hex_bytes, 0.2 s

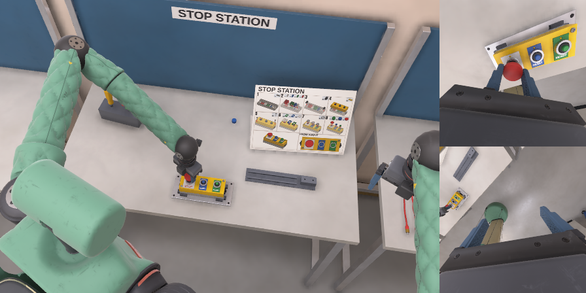R 441 877 425, 0 100 0, 80 0 -59, 110. L -101 1413 775, 0 100 0, 75 0 -66, 38. Base. Camera 1525, 1 84 54, 100 -2 0

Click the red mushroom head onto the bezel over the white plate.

800800800800800800000803802822800800800BBF800800800
